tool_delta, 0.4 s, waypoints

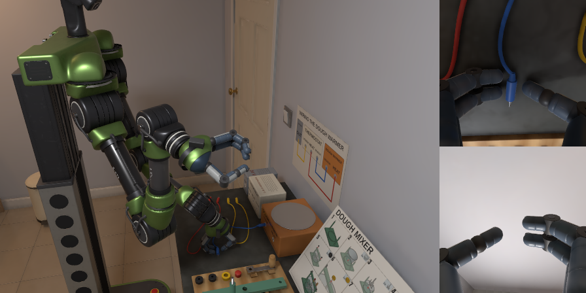R 60 365 654, 99 13 -11, 15 -43 89, 23, tips 0 -20 129, 12 19 131, -12 19 131. L -20 948 996, 0 100 0, 100 0 7, 22, tips 0 20 129, 12 -19 131, -12 -19 131. Base. Camera 1808, -1 45 89, 100 1 0

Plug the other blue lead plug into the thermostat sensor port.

R500500500500500500501t500499500i500500500m500500500 L500499509501499501502t500501501i500500500m500500500 B500500500
